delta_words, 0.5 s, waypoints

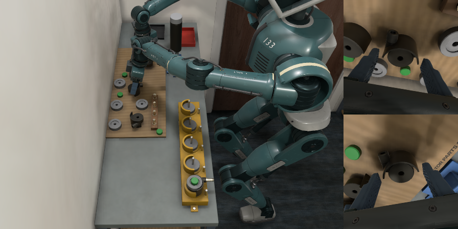R -107 997 1200, 9 99 -10, 74 0 67, 71. L -155 998 1031, -24 97 0, 1 0 -100, 71. Base. Camera 1049, 0 75 66, 100 0 0

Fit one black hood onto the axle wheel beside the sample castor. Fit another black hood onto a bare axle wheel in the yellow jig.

R down 3 tipaway 0 close 21 L down 2 near 1 tipaway 0 close 21 B500500500
